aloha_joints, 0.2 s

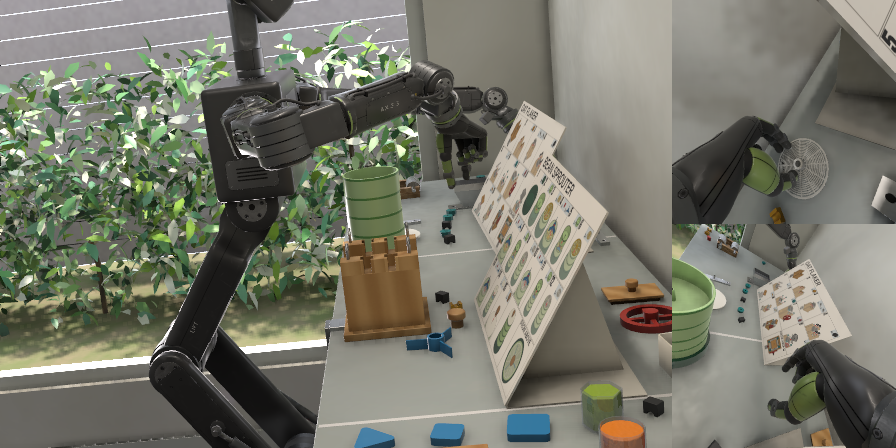R joints 103 75 -93 109 113 -64 -27, 432 -272 213, 0 1 -100, 51 86 0, 29, tips 15 16 124, 15 78 125, 6 43 74, -10 40 66, -21 39 60. L joints 75 41 -77 45 100 -52 -34, 661 347 54, -1 0 -100, -87 50 1, 33, tips 15 -23 124, 24 -70 125, 6 -73 125, -10 -40 65, -22 -39 59. Torso joints 446. Base. Camera 341 -1899 583, -9 96 -26, 99 6 -13
[1.311, 0.711, -1.343, 0.788, 1.740, -0.915, -0.592, 0.35, 0.015, -0.023, 0.124, 0.024, -0.070, 0.125, 0.006, -0.073, 0.125, -0.010, -0.040, 0.065, -0.022, -0.039, 0.059, 1.794, 1.305, -1.616, 1.909, 1.969, -1.123, -0.473, 0.30, 0.015, 0.016, 0.124, 0.015, 0.078, 0.125, 0.006, 0.043, 0.074, -0.010, 0.040, 0.066, -0.021, 0.039, 0.060, 0.446, 0.000, 0.000, 0.000]

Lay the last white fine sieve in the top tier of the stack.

[1.288, 0.704, -1.335, 0.776, 1.742, -0.897, -0.608, 0.28, 0.015, -0.025, 0.124, 0.023, -0.069, 0.126, 0.007, -0.070, 0.125, -0.010, -0.040, 0.065, -0.021, -0.039, 0.059, 1.794, 1.305, -1.616, 1.909, 1.969, -1.123, -0.473, 0.31, 0.015, 0.016, 0.124, 0.015, 0.078, 0.125, 0.006, 0.043, 0.074, -0.010, 0.040, 0.065, -0.021, 0.039, 0.059, 0.446, 0.000, 0.000, 0.000]
